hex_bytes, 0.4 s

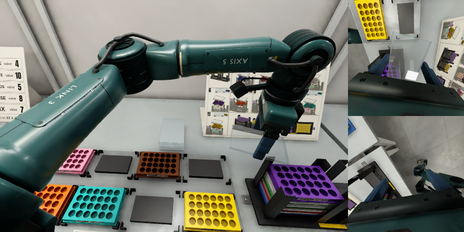R 458 277 -12, 0 100 0, -30 0 -95, 104. L 207 293 275, -3 100 1, 34 0 94, 85. Base. Head 21 39. Camera 443, 0 62 78, 100 0 0

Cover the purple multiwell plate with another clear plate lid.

8008008008008008000ED43664A7E78098095464FE800800800800800
